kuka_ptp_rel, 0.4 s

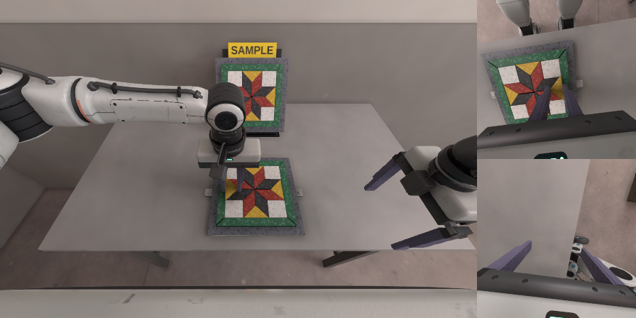R joints 112 87 -117 135 -92 86 -42, 300 -340 86, 0 0 -100, -100 0 0, 128. L joints 88 18 -96 104 86 -84 -93, 389 19 57, 0 0 -100, 0 100 0, 31. Torso joints 337. Base. Head 0 53. Camera 145 0 498, 61 0 -79, 0 -100 0

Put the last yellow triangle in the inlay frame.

R: GRIP(128.0)
L: PTP_REL {A1 -0.64, A2 -0.23, A3 -0.39, A4 -1.45, A5 -0.58, A6 0.51, A7 -1.14}
L: GRIP(0.2)
